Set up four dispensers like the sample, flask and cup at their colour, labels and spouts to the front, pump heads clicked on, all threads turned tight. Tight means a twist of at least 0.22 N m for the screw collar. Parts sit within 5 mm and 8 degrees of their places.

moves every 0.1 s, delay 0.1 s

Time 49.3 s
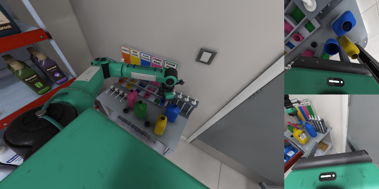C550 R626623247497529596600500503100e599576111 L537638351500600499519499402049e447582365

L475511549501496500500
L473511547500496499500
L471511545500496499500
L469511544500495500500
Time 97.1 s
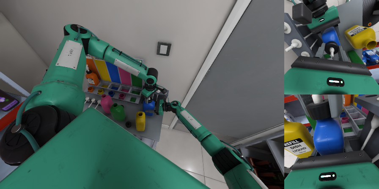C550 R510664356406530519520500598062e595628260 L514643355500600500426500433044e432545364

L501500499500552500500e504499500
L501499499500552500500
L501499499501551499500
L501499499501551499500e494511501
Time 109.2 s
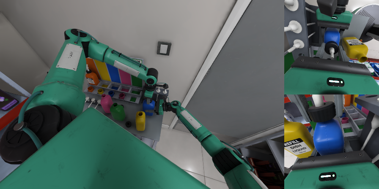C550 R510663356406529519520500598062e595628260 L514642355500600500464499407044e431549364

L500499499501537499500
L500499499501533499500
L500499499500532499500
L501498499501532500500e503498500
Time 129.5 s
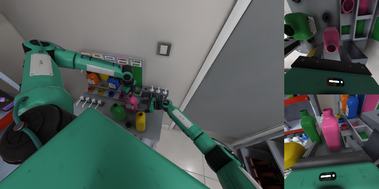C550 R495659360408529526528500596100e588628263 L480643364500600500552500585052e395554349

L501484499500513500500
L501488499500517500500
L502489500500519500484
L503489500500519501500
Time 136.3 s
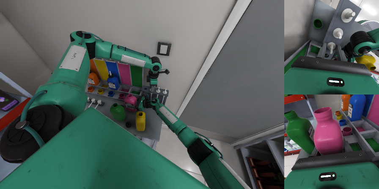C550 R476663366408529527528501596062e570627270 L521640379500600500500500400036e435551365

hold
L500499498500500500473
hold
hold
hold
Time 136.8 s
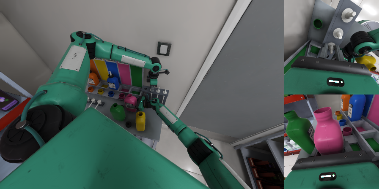C550 R476663366408529527528501596062e570627270 L521640379500600500500500400015e435552365

hold
L501497499
L501493499
L500480499
L500466498
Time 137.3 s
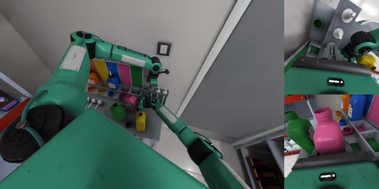C550 R476663366408529527528501596062e570627270 L521639379500600500500500400013e435551365

L500455498e494480497
L500452498e497479497
L500450499e498480497
L500451499e497480496
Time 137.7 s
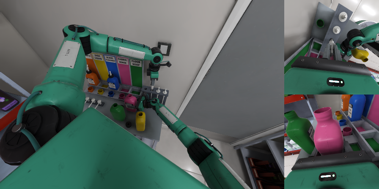C550 R476663366408529527528501596062e570627270 L521626379501600500500500400013e432544364

L500451499
L501452498
L501456499501500500500
L503465502502500500500
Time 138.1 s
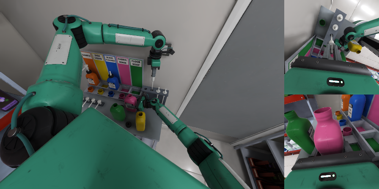C550 R476663366408529527528501596062e570627270 L521603379501600500499500400013e430536362

L509481511504500499500
L516498519506500499500e517497503
L520516524508500498500e520504505
L520530524510500497500e518511506
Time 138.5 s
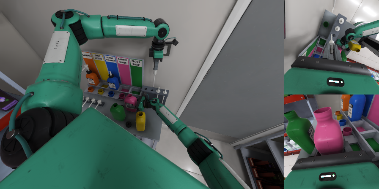C550 R476663366408529527528501596062e570627270 L524595384502600505499505400013e434533362

L514543517509500497500e513517506
L508550509e511521506
L503553503502500499500e510524506
L501551500e509524505
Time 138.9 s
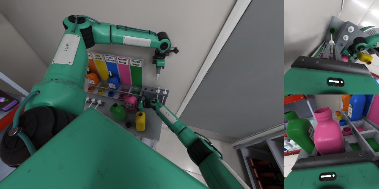C550 R476663366408529527528501596062e569627270 L530611392504599515500515401013e439539364

L500540498e508520504
L500527498e505513502
L500514498e503507501
L500506498e503506501
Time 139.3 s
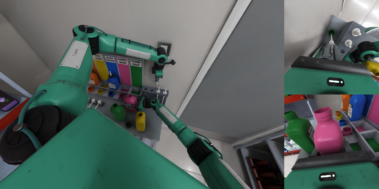C550 R476663366408529527528501596062e569627270 L530629392505599516500516401013e441546365

hold
hold
hold
hold
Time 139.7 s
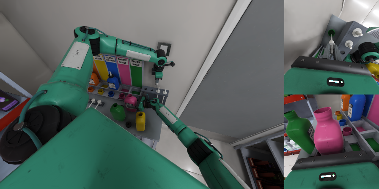C550 R476663366408529527528501596062e569627270 L530631392505599516500516401013e442547366

hold
L501503498
L502508498
L504515499
L506519500
L507517499
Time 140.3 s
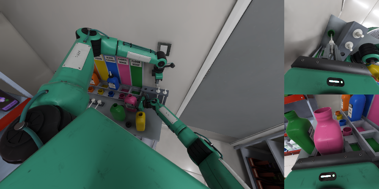C550 R476663366408529527528501596062e569627270 L531633392505599516500516401013e443549366

L506511499
L504505499
L502503498
L503500497
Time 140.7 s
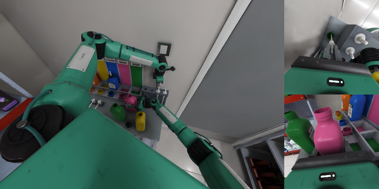C550 R476663366408529527528501596062e569627270 L533640393505599516500516401013e446552366

L506499497499500501500
L511498495
L516499493e517499500
Re499498502 L519498492499500500500
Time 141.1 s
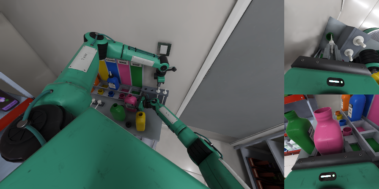C550 R476663366408529527528501596062e570627270 L535640392504599515500515401013e449553367

L520498492
L519498492498500500500
L516500492
L513498494499500500500
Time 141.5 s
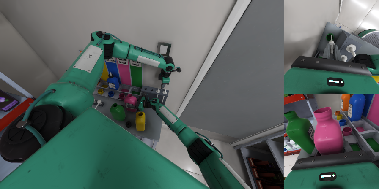C550 R476663366408529527528501596062e569627270 L543640390504599513500513401013e457552367

L508498495
L499496498
L491491501501500500500
L490480500
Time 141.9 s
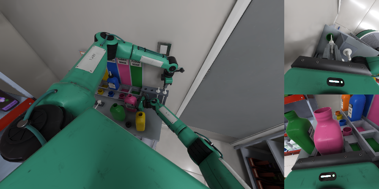C550 R476663366408529527528501596062e569627270 L547640388503599512500512401013e459553366

L494472497
L498476496
L500487497
L500495498
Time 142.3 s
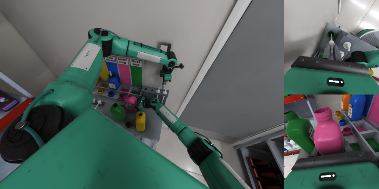C550 R476663366408529527528501596062e570627270 L544631388504599513500513401013e455549366

hold
hold
hold
hold
hold
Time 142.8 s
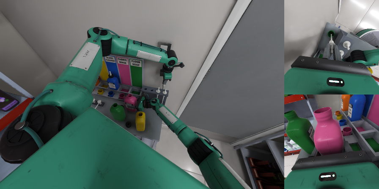C550 R476663366408529527528501596062e570627270 L544630388503599512500512401013e455548366

hold
L501500499
hold
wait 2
L500482498
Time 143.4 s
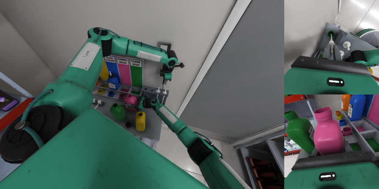C550 R476663366408529527528501596062e570627270 L544631388503599512500512401013e455548366

L500465498499499500500e498484498
L500451498e497477497
L500447498498499501500e497476496
L499444498498499501500
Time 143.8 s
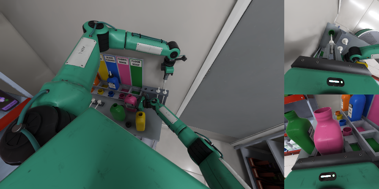C550 R476663366408529527528501596062e570627270 L544619388503599511501511401013e453542365

L496445497498498501500
L486449493498498500500
L473455489498498500500e474481494
L461468485497498501500
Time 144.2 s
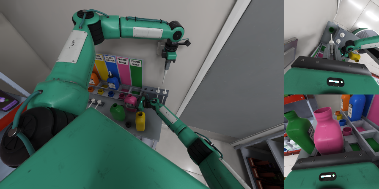C550 R476663366408529527528501596062e569627270 L541597387503600509503509400013e449534364

L453480482497498501500
L449491481
L448498481498499501500
L448503481498499501500e451508488
